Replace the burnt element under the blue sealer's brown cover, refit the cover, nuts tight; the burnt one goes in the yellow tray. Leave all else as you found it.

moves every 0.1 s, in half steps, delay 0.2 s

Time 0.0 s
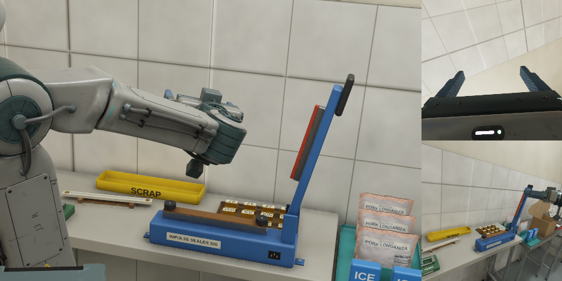C522 R501592526486507599403480487110e444561416

hold
B504500500
B515500500
B530500500
B545500500
B555500500
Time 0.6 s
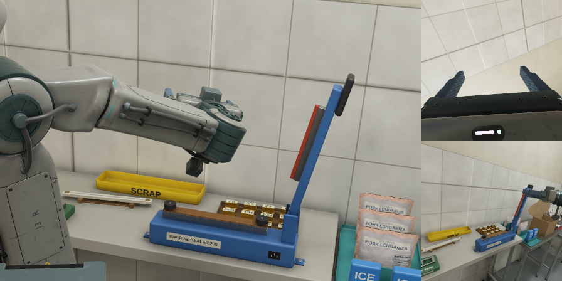C522 R500592531486507599403480487110e443561421

B562500500
B564500500
B563500500
B557500500
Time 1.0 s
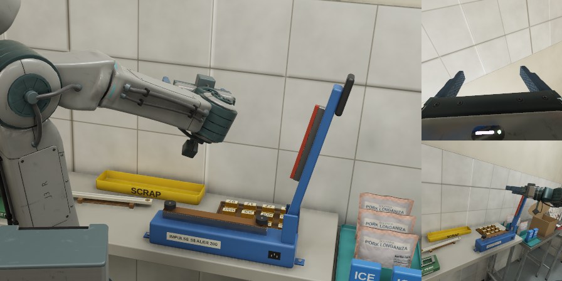C522 R498592555486507599403480487110e440561445

B547500500
B533500500
B517500500
hold
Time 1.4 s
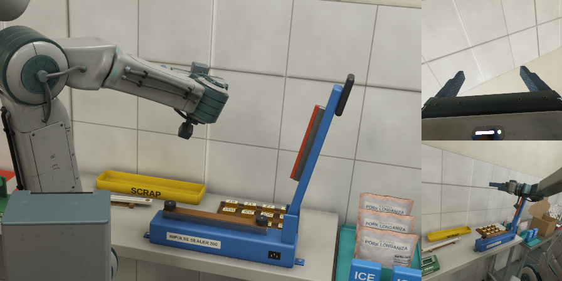C522 R495592575486507599403480487110e438561464

hold
hold
hold
hold
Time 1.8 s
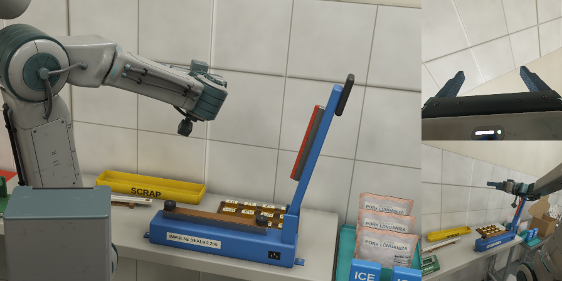C522 R495592576486507599403480487110e438561465

hold
R498510500496500499460
R496526501489500498460
R494552499475500496460
R491576497458500492474
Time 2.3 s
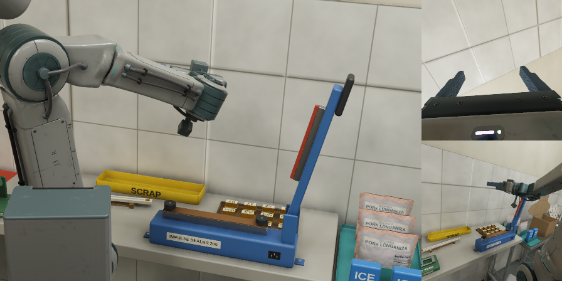C522 R495593576486509599403481488080e438561465

R489596496444498489500
R489606494437498488500
R491610493435498486500
R491608491435498486500
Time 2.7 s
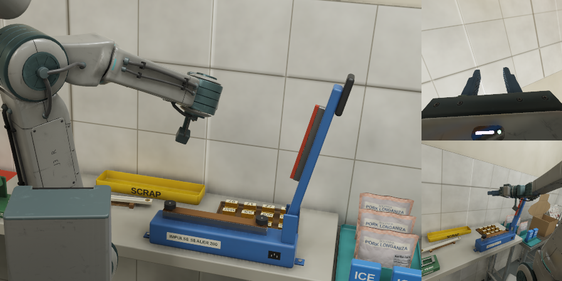C522 R493609575486538591402483492044e438561467

R492596489441498487500
R492580489450500490500
R494562491460500492500
R495548493471498495500
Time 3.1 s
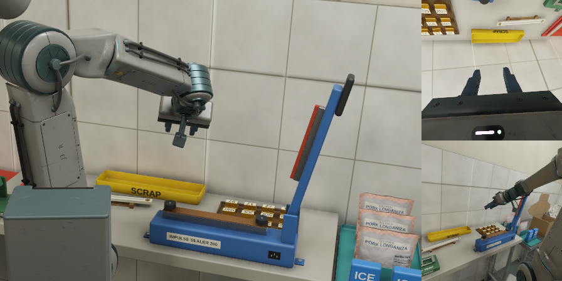C522 R491629574490573567401489497044e440560473

R497532496483498497500
R497520496492500499500
R498508498
hold
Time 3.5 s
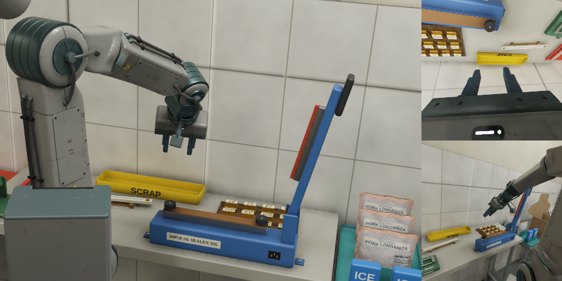C522 R490638573492584553400492498044e443559476

hold
R500508500498498498500
R498520498491498497500
R495540497479496495500
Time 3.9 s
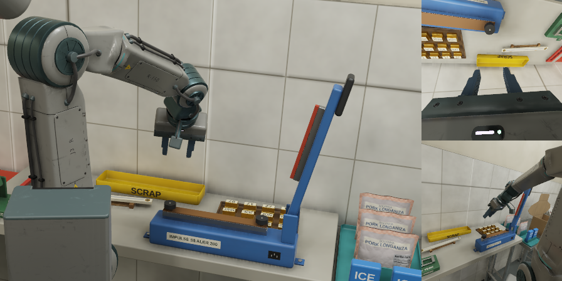C522 R490639573492585552400492498044e443559477

R493556493466492491500
R492572489456488489500
R492578487451488487500
R494572489456490489500
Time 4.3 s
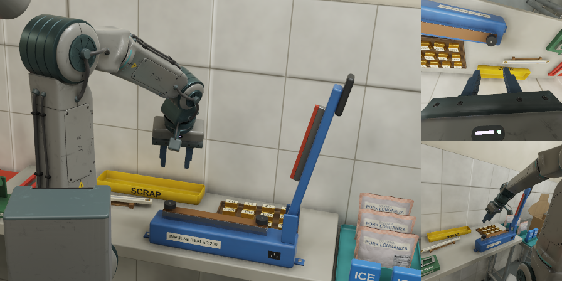C522 R489650571495594533400497494044e449559483

R494558491462490492500
R497544492471492495500
R497534494477494498500
R497524496486498498500
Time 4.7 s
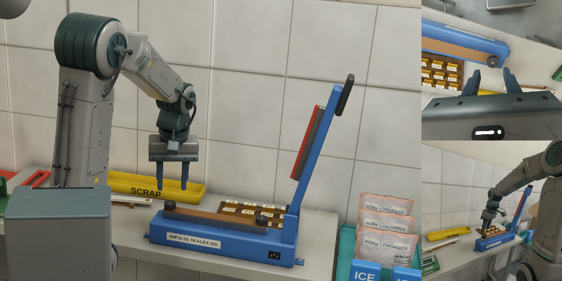C522 R487662569499600507401500487044e458560495

R498514498
hold
hold
R500500500
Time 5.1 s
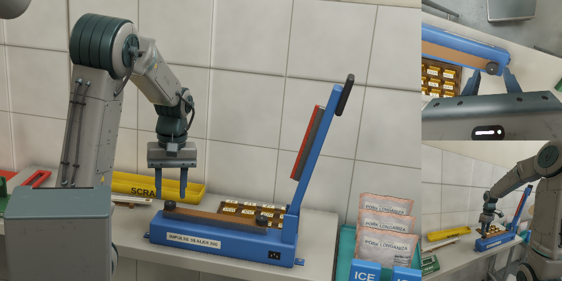C522 R487666569500600500401500486044e461561498

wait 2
R500510500
R500520498
R500526498
R500524500
R498520500
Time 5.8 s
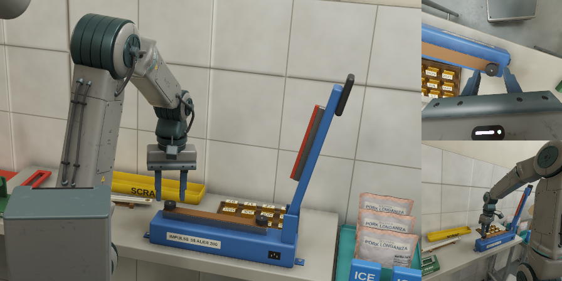C522 R487668569500600500401500486044e462562500

R500514500500498500460
R500508500500498500460
R500502500500500500461
hold
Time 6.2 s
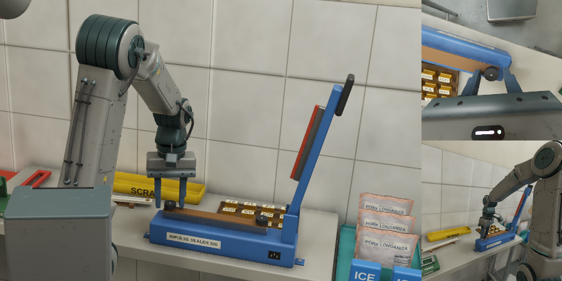C522 R487672569500600500401500486026e463562501

R500502500500492500500
R500502500500454500500
R500502500500410500500
R500502500500382500500e512502496
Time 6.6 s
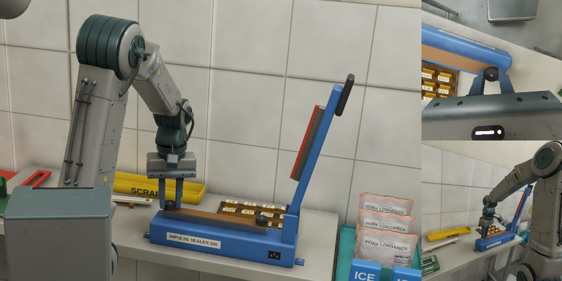C522 R487672569500600500403500475026e463562501

R498502500498376500500
R498502500498376500500
R498502500498376500500
R498502498498376500500
